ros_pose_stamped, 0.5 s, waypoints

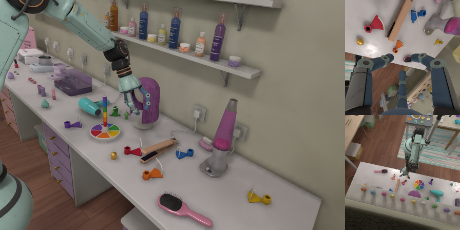R 465 -226 265, 2 -47 -88, -20 -87 45, 44, tips 0 -30 147, 26 15 147, -26 15 147. Base. Camera -255 -663 693, 83 32 -46, 42 -90 12
pose: {position: {x: 0.4654, y: -0.2260, z: 0.2645}, orientation: {x: 0.966, y: -0.093, z: 0.034, w: 0.238}}
gripper: {position: 0.0443}
thumb: {thumb_x: 0.0000, thumb_y: -0.0305, thumb_z: 0.1468}
index: {index_x: 0.0261, index_y: 0.0151, index_z: 0.1465}
middle: {middle_x: -0.0259, middle_y: 0.0151, middle_z: 0.1465}
base: {forward: 0.0000, left: 0.0000, turn_left: 0.000}

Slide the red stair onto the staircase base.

pose: {position: {x: 0.4740, y: -0.1556, z: 0.2456}, orientation: {x: 0.951, y: -0.185, z: -0.048, w: 0.243}}
gripper: {position: 0.0447}
thumb: {thumb_x: 0.0000, thumb_y: -0.0307, thumb_z: 0.1468}
index: {index_x: 0.0267, index_y: 0.0156, index_z: 0.1471}
middle: {middle_x: -0.0265, middle_y: 0.0156, middle_z: 0.1471}
base: {forward: -0.0002, left: 0.0000, turn_left: 0.000}
